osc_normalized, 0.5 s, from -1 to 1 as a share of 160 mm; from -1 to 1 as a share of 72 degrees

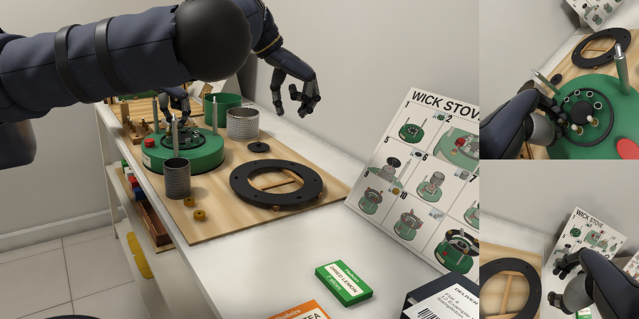R 610 -241 226, -1 0 -100, 86 -51 -1, 29, tips 15 24 125, 24 69 125, 6 69 126, -10 40 66, -21 39 60. L 498 120 100, 4 -6 -100, -90 43 -6, 3, tips 15 -38 124, 24 -58 126, 6 -53 125, -10 -42 58, -22 -41 52. Base. Camera 103 -832 479, 49 76 -43, 85 -53 2

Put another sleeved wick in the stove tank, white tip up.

[0.000, 0.000, 0.000, 0.000, 0.000, 0.000, 0.39, 0.000, 0.000, 0.000, 0.000, 0.000, 0.000, 0.000, 0.000, 0.000, 0.000, 0.000, 0.000, 0.000, 0.000, 0.000, 0.006, 0.015, 0.149, 0.000, 0.000, 0.007, 0.63, 0.005, 0.038, 0.000, 0.001, -0.033, 0.000, 0.000, -0.056, -0.001, 0.001, 0.008, 0.025, -0.002, 0.007, 0.025, 0.000, 0.000, 0.000]
